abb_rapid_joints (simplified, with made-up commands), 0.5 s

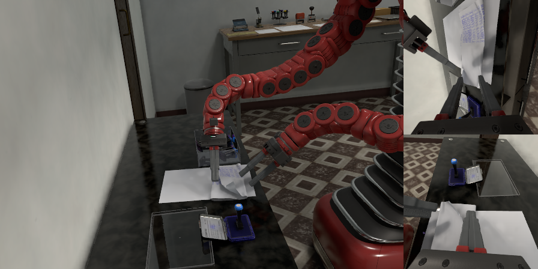R joints -14 17 4 10 49 -27 103, 667 117 536, 10 70 -71, 99 -15 -1, 0. L joints -18 -5 26 33 9 -23 147, 568 137 534, 79 4 -61, -61 -3 -79, 36. Torso joints 419. Camera 726 1094 1075, -3 -93 -37, -99 7 -9
T_ROB_R: MoveAbsJ [-14.1,17.0,4.3,10.1,49.3,-26.7,102.9], v10, fine, tool0;
T_ROB_R: g_MoveTo 0.0;
T_ROB_L: MoveAbsJ [-18.3,-5.2,26.2,32.8,8.6,-23.2,147.0], v10, fine, tool0;
T_ROB_L: g_MoveTo 36.2;
Set_torso [418.5];

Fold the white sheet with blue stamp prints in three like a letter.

T_ROB_R: MoveAbsJ [-14.4,17.2,4.1,9.4,48.8,-26.1,101.5], v10, fine, tool0;
T_ROB_L: MoveAbsJ [-12.5,-4.4,25.9,33.6,15.4,-23.6,144.5], v50, fine, tool0;
